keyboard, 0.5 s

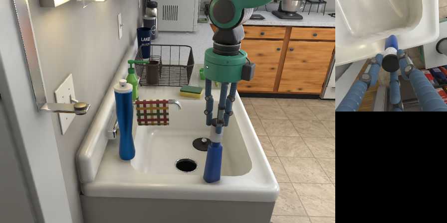R 144 405 674, 0 100 0, 89 0 45, 36. Camera 603, 1 48 88, 100 -2 0

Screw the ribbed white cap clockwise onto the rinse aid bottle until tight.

> f12 s1 x10
